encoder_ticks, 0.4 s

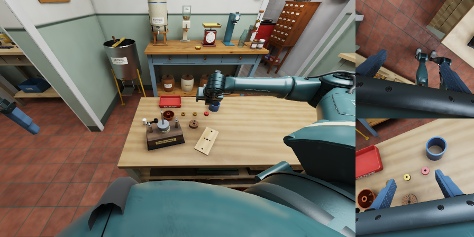R joints 82 68 -93 114 -135 76 85, 512 -365 151, 54 -30 -79, -50 -87 -1, 80. L joints 121 60 -105 106 -72 98 -135, 421 292 300, 0 0 -100, 0 -100 0, 110. Torso joints 403. Base. Head -23 46. Camera 104 -31 532, 64 -27 -72, -39 -92 0
2985,2816,990,3351,512,2910,3016,80,3425,2735,857,3258,1228,3160,515,110,403,0,0,2048,1789,2569

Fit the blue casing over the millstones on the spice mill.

2954,2843,946,3189,505,2762,2969,80,3424,2735,856,3258,1227,3160,515,110,403,0,0,2048,1789,2569
